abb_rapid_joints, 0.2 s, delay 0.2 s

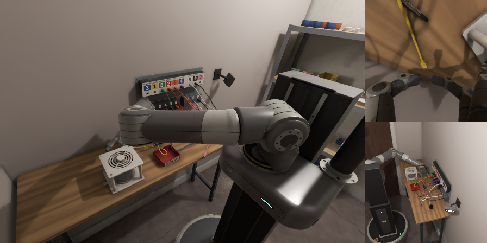R joints 33 94 -69 88 -32 -81 30, 294 -657 875, 36 -31 -88, 76 64 9, 21, tips 0 -23 158, 30 125 157, 0 21 160, -30 125 157. Torso joints 920. Base. Camera 516 160 1562, -52 -66 -55, -81 58 7
MoveAbsJ [33.5,94.5,-69.2,87.9,-32.5,-80.7,29.8], vmax, fine, tool0;
g_MoveTo 21.4;
Set_thumb [0.0,-23.4,157.7];
Set_index [30.3,124.7,157.0];
Set_middle [0.0,21.3,159.9];
Set_ring [-30.3,124.9,156.5];
Set_torso [920.0];
Set_base [0.0,0.0,0.0];

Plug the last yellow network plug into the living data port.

MoveAbsJ [37.1,96.3,-69.4,80.7,-37.9,-81.7,33.7], vmax, fine, tool0;
g_MoveTo 21.7;
Set_thumb [0.0,-23.6,157.8];
Set_index [30.3,124.7,157.1];
Set_middle [0.0,21.4,159.8];
Set_ring [-30.3,125.7,156.0];
